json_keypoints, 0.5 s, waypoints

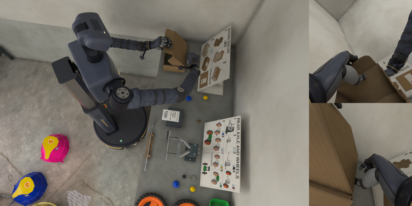R 675 1 75, 15 50 -85, 54 68 49, 18, tips 20 23 125, 15 69 125, 6 44 75, -10 41 66, -22 40 59. L 545 71 204, 77 -59 -25, -19 16 -97, 22, tips 15 -28 125, 21 -66 125, 4 -65 125, -13 -64 121, -27 -67 109. Base. Camera 40 -637 1386, 17 31 -94, 88 -48 0
{"right": {"points": [657.2, -59.2, 177.3, 664.4, -11.6, 65.7, 685.0, 14.2, 84.5], "thumb": [20.3, 23.5, 124.7], "index": [15.0, 69.1, 125.4], "middle": [6.2, 43.9, 74.7], "ring": [-10.1, 40.8, 65.6], "little": [-21.8, 39.6, 59.4]}, "left": {"points": [452.6, 142.3, 233.9, 540.7, 74.8, 183.7, 548.6, 67.8, 224.8], "thumb": [15.2, -27.6, 124.5], "index": [21.0, -65.6, 125.3], "middle": [3.7, -64.6, 124.8], "ring": [-12.6, -64.1, 121.2], "little": [-27.5, -67.5, 109.1]}, "base": [0.0, 0.0, 0.000]}

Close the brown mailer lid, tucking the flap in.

{"right": {"points": [657.1, -59.4, 177.3, 664.6, -11.7, 65.8, 684.9, 13.7, 84.3], "thumb": [15.2, 23.9, 124.7], "index": [15.2, 68.5, 125.3], "middle": [6.0, 43.4, 74.3], "ring": [-10.2, 40.8, 65.7], "little": [-21.4, 39.6, 58.8]}, "left": {"points": [423.8, 152.6, 281.0, 499.3, 100.7, 200.6, 517.3, 88.2, 236.7], "thumb": [15.3, -27.8, 124.5], "index": [21.2, -66.0, 125.1], "middle": [3.8, -64.3, 124.7], "ring": [-12.9, -65.0, 121.5], "little": [-27.8, -68.5, 109.4]}}
